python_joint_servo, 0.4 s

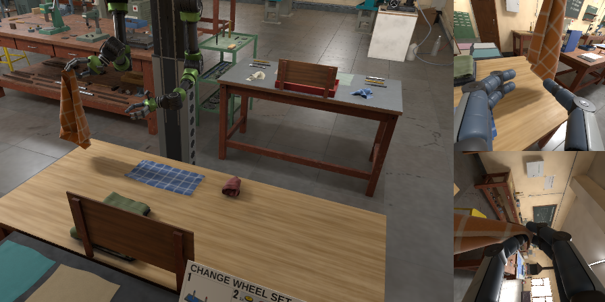R joints -33 18 108 -43 -95 45, 662 -85 1288, 87 -49 1, -1 1 100, 0, tips 0 -3 145, 12 3 148, -12 4 147. L joints 9 -16 99 84 -79 0, 501 91 1039, 85 -50 -17, -50 -86 0, 45, tips 0 31 145, 12 -30 146, -12 -30 147. Torso joints 788. Base. Camera 1829 1107 1832, -80 -29 -53, -36 93 3
right.servo_j([-0.568, 0.321, 1.884, -0.755, -1.651, 0.793])
right.gripper.move(0.000)
right.move_thumb(0.000, -0.003, 0.145)
right.move_index(0.012, 0.003, 0.148)
right.move_middle(-0.012, 0.004, 0.147)
left.servo_j([0.152, -0.284, 1.728, 1.464, -1.371, 0.005])
left.gripper.move(0.045)
left.move_thumb(0.000, 0.031, 0.145)
left.move_index(0.012, -0.030, 0.146)
left.move_middle(-0.012, -0.030, 0.147)
torso.move(0.788)
base.move(0.000, 0.000, 0.000)

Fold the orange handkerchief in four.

right.servo_j([-0.569, 0.321, 1.883, -0.756, -1.651, 0.794])
right.move_thumb(0.000, 0.025, 0.127)
right.move_index(0.012, -0.022, 0.133)
right.move_middle(-0.012, -0.020, 0.133)
left.servo_j([0.153, -0.284, 1.727, 1.464, -1.372, 0.005])
left.gripper.move(0.044)
